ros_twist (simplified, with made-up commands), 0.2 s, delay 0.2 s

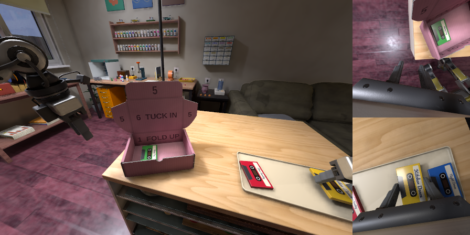R 270 -505 837, 36 -20 -91, -48 -87 0, 63. L 457 221 960, 13 -11 -99, -63 -77 0, 40. Base. Camera 130 -13 1169, 87 -13 -48, -15 -99 0

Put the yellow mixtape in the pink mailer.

right_twist: {linear: {x: 0.057, y: 0.117, z: 0.070}, angular: {x: 0.00, y: -0.01, z: 0.16}}
right_gripper: {position: 0.060}
left_twist: {linear: {x: 0.000, y: 0.000, z: 0.000}, angular: {x: 0.00, y: 0.00, z: 0.00}}
left_gripper: {position: 0.040}
cmd_vel: {linear: {x: 0.000, y: 0.000}, angular: {z: 0.00}}
